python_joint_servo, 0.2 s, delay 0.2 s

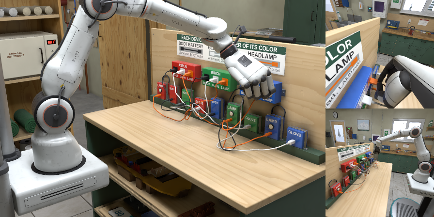R joints 13 21 90 -54 54 98, 735 -245 194, 45 6 -89, -5 -99 -9, 0, tips 23 55 155, 26 75 157, 9 62 102, -14 58 90, -30 56 82. Torso joints 517. Base. Camera -311 -1111 570, 55 78 -30, 81 -58 -2
arm.servo_j([0.225, 0.373, 1.568, -0.948, 0.944, 1.710])
arm.gripper.move(0.000)
arm.move_thumb(0.023, 0.055, 0.155)
arm.move_index(0.026, 0.075, 0.157)
arm.move_middle(0.009, 0.062, 0.102)
arm.move_ring(-0.014, 0.058, 0.090)
arm.move_little(-0.030, 0.056, 0.082)
torso.move(0.517)
base.move(0.000, 0.000, 0.000)

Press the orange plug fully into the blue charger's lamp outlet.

arm.servo_j([0.219, 0.392, 1.534, -0.945, 0.955, 1.696])
arm.move_thumb(0.024, 0.060, 0.153)
arm.move_index(0.027, 0.071, 0.155)
arm.move_little(-0.029, 0.056, 0.082)
